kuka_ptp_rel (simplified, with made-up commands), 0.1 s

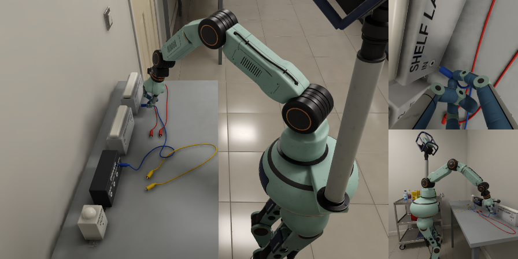R joints 37 54 76 29 31 126, 580 -379 49, 38 -3 -92, -92 9 -38, 15, tips 0 28 102, 9 2 146, -9 3 147. Torso joints 322. Base. Camera 272 828 982, 6 -74 -67, -100 -5 -4

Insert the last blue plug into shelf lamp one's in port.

PTP_REL {A1 -0.22, A2 0.35, A3 -0.69, A4 -0.48, A5 0.20, A6 0.70}
GRIP(0.0)
